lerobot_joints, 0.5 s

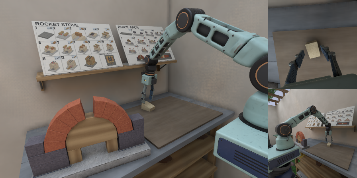R joints 5 54 -2 71 6 46 -22, 688 -62 872, 16 3 -99, 20 -98 1, 71. Torso joints 367. Base. Camera -68 524 1222, 81 -51 -27, -54 -84 -5
{"j1.pos": 5.2, "j2.pos": 54.4, "j3.pos": -2.1, "j4.pos": 71.1, "j5.pos": 5.8, "j6.pos": 45.7, "j7.pos": -21.8, "grip.pos": 52, "t1.pos": 366.5, "forward.pos": 0.0, "left.pos": 0.0, "turn_left.pos": 0.0}

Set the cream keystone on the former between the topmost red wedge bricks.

{"j1.pos": 5.9, "j2.pos": 57.9, "j3.pos": -1.4, "j4.pos": 71.3, "j5.pos": 6.2, "j6.pos": 42.2, "j7.pos": -22.6, "grip.pos": 52, "t1.pos": 366.5, "forward.pos": 0.1, "left.pos": 0.0, "turn_left.pos": 0.0}
